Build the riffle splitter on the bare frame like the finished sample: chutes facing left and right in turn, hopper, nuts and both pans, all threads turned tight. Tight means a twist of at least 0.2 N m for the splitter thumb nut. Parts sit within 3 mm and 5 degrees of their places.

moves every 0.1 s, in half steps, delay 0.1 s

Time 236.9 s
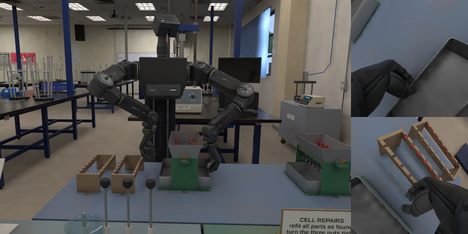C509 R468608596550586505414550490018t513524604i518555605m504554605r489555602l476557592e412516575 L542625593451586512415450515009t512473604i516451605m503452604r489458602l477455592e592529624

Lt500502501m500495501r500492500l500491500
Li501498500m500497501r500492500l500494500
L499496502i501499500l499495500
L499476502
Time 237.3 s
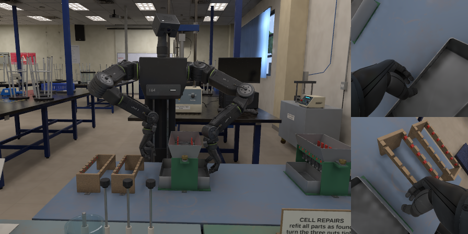C509 R468608596550586505414550490018t513524604i518555605m504554605r489555602l476557592e412516575 L542625593451586512415450515018t512476605i517446605m503446605r489447602l477446592e592529624

L505454503
L530428500l500499500
L557414499e546436541
L566420499
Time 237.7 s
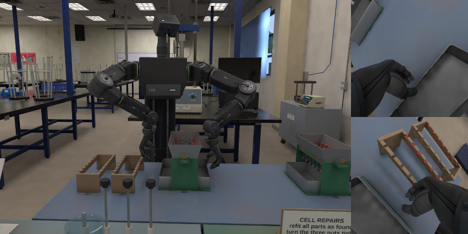C509 R468608596550586505414550490018t513524604i518555605m504554605r489555602l476557592e412516575 L544617593451586512415450515018t512476605i518445605m503445605r489445602l477444592e595526626

L561438501
L538464500
hold
hold
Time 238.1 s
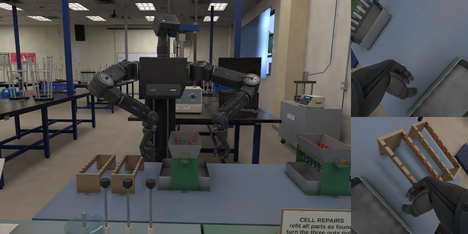C509 R469608596550587505414550490018t513524604i518555605m504554605r489555602l476557592e412516575 L554608593451586512415449515018t512476605i518445605m503445605r489445602l477444592e602517634

hold
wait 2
L498498504t500501500i500498500
Lt500508501i501490502m500494501r500504498l500501500
Lt500520501i501478502m501483502r501515487l503510495
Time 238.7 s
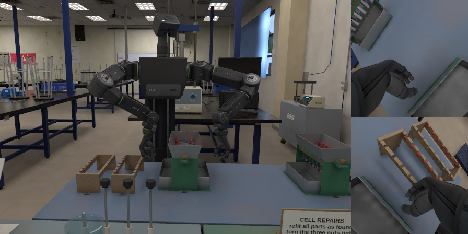C509 R468608596550587505414550490018t513524604i518555605m504554605r489555602l476557592e412516575 L554607593451586512415449515018t512476605i518445605m503445605r489445602l477444592e602517634

Lt501529499i502474500m502475502r502523469l505521483
Lt501526498i502477497m502475500r502516461l505522468
Lm501481498r501505469l501512466
Lt500507498r500499485
